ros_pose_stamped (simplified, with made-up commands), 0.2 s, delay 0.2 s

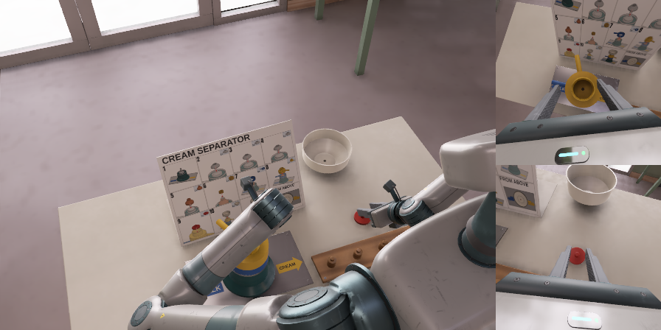R 501 -252 861, 64 0 -77, 0 -100 0, 36. L 499 170 1034, 41 10 -91, 24 -97 1, 92. Camera -117 435 2130, 58 -26 -77, -43 -90 -2
right_pose: {position: {x: 0.5014, y: -0.2524, z: 0.8612}, orientation: {x: -0.940, y: 0.000, z: -0.341, w: 0.001}}
right_gripper: {position: 0.0358}
left_pose: {position: {x: 0.4992, y: 0.1705, z: 1.0341}, orientation: {x: -0.969, y: -0.120, z: -0.215, w: 0.023}}
left_gripper: {position: 0.0922}

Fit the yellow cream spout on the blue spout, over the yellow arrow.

right_pose: {position: {x: 0.5015, y: -0.2522, z: 0.8613}, orientation: {x: -0.940, y: 0.000, z: -0.341, w: 0.001}}
left_pose: {position: {x: 0.4985, y: 0.1695, z: 1.0387}, orientation: {x: -0.950, y: -0.276, z: -0.141, w: 0.042}}
